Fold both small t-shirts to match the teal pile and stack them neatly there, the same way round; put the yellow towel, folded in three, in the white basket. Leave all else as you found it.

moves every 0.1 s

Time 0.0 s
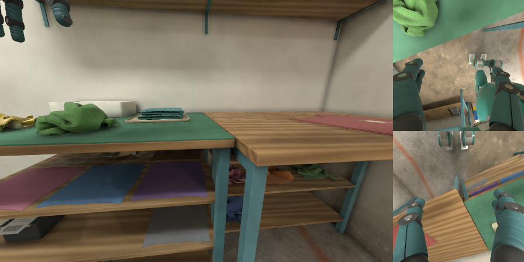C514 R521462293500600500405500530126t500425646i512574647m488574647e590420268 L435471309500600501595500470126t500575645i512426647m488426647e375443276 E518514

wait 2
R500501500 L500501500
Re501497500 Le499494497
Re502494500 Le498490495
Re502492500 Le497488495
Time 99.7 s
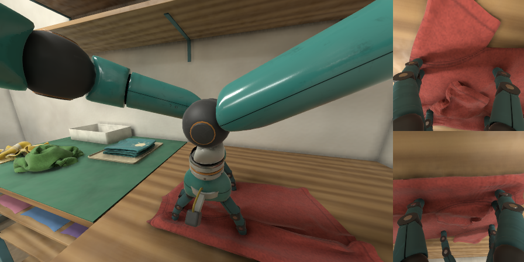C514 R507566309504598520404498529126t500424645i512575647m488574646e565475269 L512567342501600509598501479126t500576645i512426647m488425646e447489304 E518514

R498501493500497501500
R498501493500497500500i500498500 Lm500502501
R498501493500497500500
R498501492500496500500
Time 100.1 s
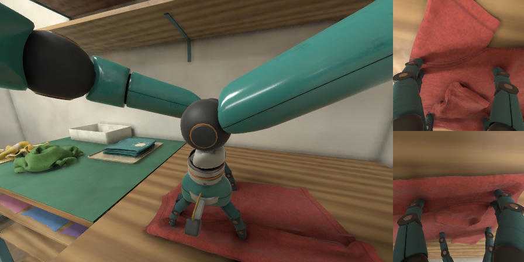C514 R506566306503598521403498525126t500424645i512574647m488574646e565475269 L512567342501600509598501479126t500576645i512426647m488425647e447489304 E518514

R498501492500496500500t500502500
R498501492500497500500 Lt500498501m500503501
R498501492500497500500
R498501492499497500500t500502501
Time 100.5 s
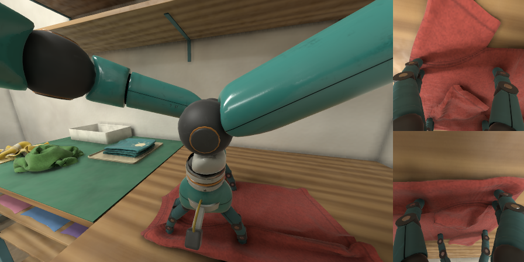C514 R505566303502598521402498520126t500425645i512574646m488574646e566474269 L512567342501600509598501479126t500576646i512426647m488425647e447489304 E518514

R498501493499497500500t500501501
R497501492500496500500e499496500
R497501492500496500500t500501501 Lm500503501
R498501492499497500500 L499505499t500497500
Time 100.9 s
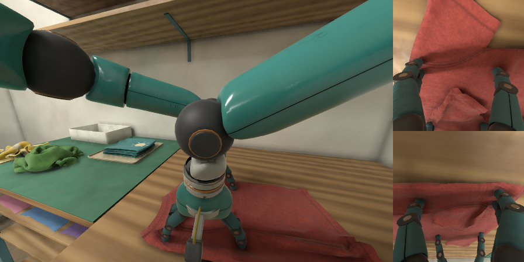C514 R504566300501598521401498515126t500425645i512574646m488574646e566473269 L512567342501600509598501479126t500576646i512426647m488425646e447489304 E518514

R498501493499498501500
R499501495500498501500 Lm500504501
R499501496i500500501
R499501497 L499504500
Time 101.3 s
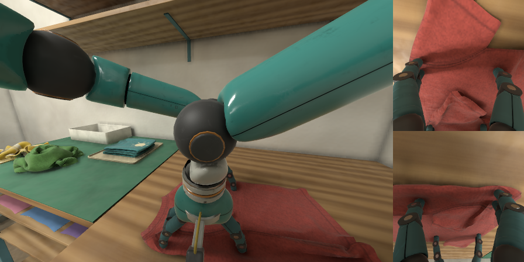C514 R503566298500598521401498512126t500425646i512574647m488574646e566473269 L512567341501600509598501479126t500576644i512426647m488425646e447489303 E518514

Lt500496502
hold
Lm500504502
Lt500496503
Ri500500499
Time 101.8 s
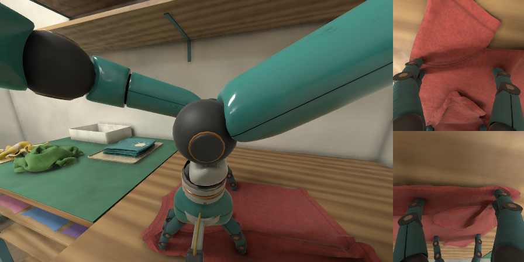C514 R503566297500598521401498512126t500425646i512574647m488574646e566473269 L512567342501600509598501479126t500576645i512426647m488426646e447489303 E518514

Lt500496502
R500498499t500509500i500492499m500491500 L499502500t500490500i500509500m500510500
R500492500t500512500i500488500m500487500 L499495500t500487500i500512500m500512500
R500483501500500500500t500511500i500488500m500488500 L500486500i500511500m500512500
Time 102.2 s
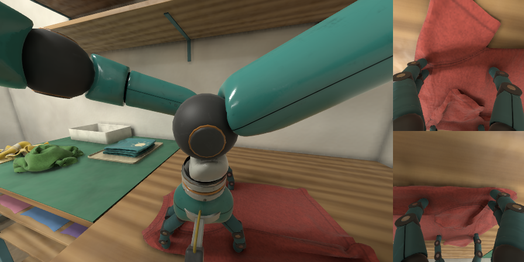C514 R503564297500598521401497512113t500434646i512564647m488563647e566472268 L512566341501600509598501479113t500566646i512436647m488436647e447488304 E518514

R500474501t500509500i500489500m500489500 L500476500t500491499i500510499m500511499
R500475500499502500500t500507500i500489500m500488500 L500475499500503500500t500493500i500511500m500511500
R500484500499505501500t500506500i500489500m500488500 L500483499500507501500t500494500i500511500m500512500
R501493500499508501500t500506500i500489500m500488500 L500491500499511501500t500494500i500511500m500512500
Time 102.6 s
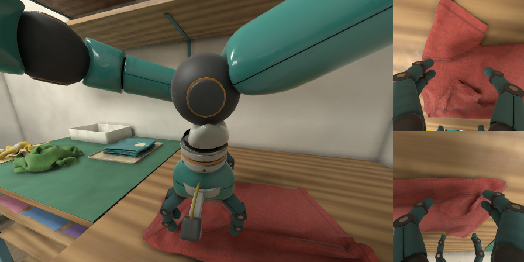C514 R503555297501598521401497517091t500443646i512552647m488550647e568466268 L512557341500600509596502472092t500557646i512448647m488449647e445483304 E518514

R502497501499511501500t500507500i500489500m500488500 L500495501499514501500t500493500i500511500m500512500
R503498501498513501500t500508500i500489500m500488500e499498500 L499495501499516501500t500493500i500511500m500512500
R505499501498514501500t500508500i500488500m500488500 L499496500499517501500t500492500i500512500m500512500
R506499502499514502500t500509500i500488500m500488500 L499496500499518500500t500491500i500512500m500512500
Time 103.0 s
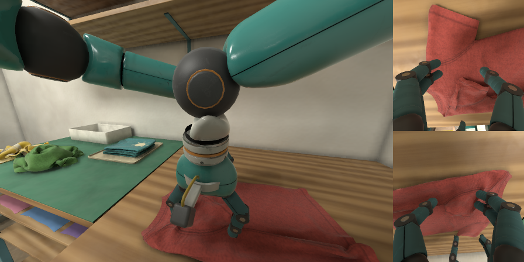C514 R505554298503598518407496536069t500451646i512538647m488537647e568465268 L512555341501600508586503450070t500549646i512461647m488463647e445482305 E518514

R508500503499513502500t500509500i500488500m500488500 L499497501499517500500t500491500i500512500m500512500
R509500503498513501500t500509500i500488500m500494500 L499497501500517501500t500491500i500512500m500510500
R510499503498513501500t500509500i500495500m500495500 L499497501500517501500t500491500i500506500m500505500
R512499503498513501500t500511500i500495500m500496500 L498497501499517501500t500488500i500506500m500504500
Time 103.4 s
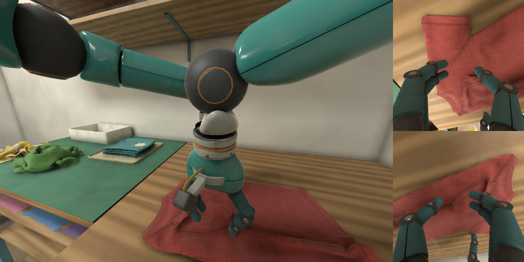C514 R509553299504599515415495553049t500462646i512527647m488528647e571466267 L511553342502600507571503429048t500538646i512472647m488473647e444481305 E518514

R514499504499513501500t500512500 L498498501499517501500t500488500
R515500505499514502500t500505499i500494499m500495499 L499498501499517501500t500495499i500505499m500505499
R516499505499513502500t500515495i500487496m500487496 L498498501499517501500t500486496i500513497m500512497
R517499505498513501500t500504499i500498500m500498500e510497496 L498498501500517500500t500496499i500502499m500502499
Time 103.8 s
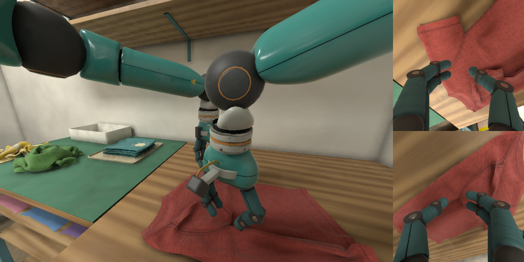C514 R516553301504599513428494569027t500475644i512519645m488519645e576466266 L510552342502600505550503414028t500525644i512481646m488481645e444480305 E518514

R518500505498513501500t500511498i500495499m500495499 L497499501500517500500t500489498i500506499m500505499
R519500506499513501500t500497502i500507502m500507502 L497499502499517501500t500503502i500493502m500494502
R521501506499513501500 L497500502499517501500i500494501
R523500507498514502500 L499498502499517501500i500494501
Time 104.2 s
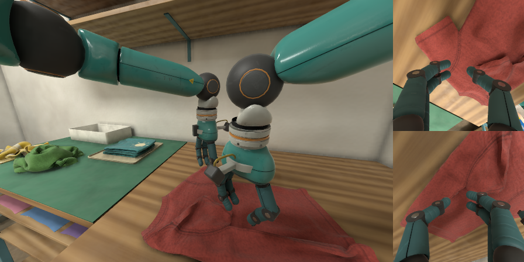C514 R524553303505599510443495582031t500475645i512523647m488524646e581466264 L509551343503600504527503404031t500525645i512476647m488477647e443480305 E518514

R524499507498514502500 L498498502500517501500m500497500
R525499507499513501500 L497499502500517501500
R526500507499513501500 L496500502499517501500
R527500508498513501500 L497500502499517501500
